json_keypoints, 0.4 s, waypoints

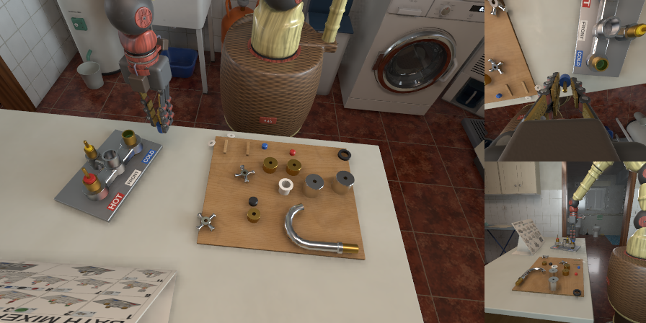R 429 -300 140, -1 2 -100, -19 -98 -2, 23. Camera 952 -96 686, -60 1 -80, -5 100 5
{"arm": {"points": [429.8, -302.8, 260.2, 433.0, -279.3, 140.7, 424.7, -321.2, 139.8]}}

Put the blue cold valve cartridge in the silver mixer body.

{"arm": {"points": [437.2, -383.4, 270.2, 439.1, -367.0, 150.3, 433.0, -398.0, 150.2]}}
